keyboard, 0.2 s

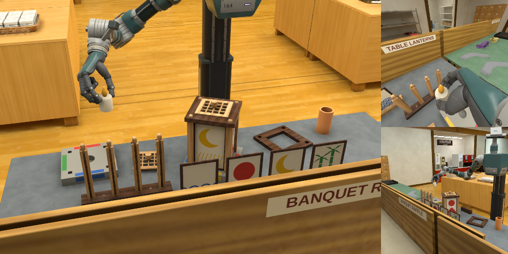R -258 520 1047, 44 80 -42, -68 -1 -73, 33, tips 16 22 124, 24 70 126, 6 70 125, -10 43 56, -22 42 50. Base. Camera 800, 0 51 86, 100 0 0

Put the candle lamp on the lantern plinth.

> a35 f28 w12 e2 x15
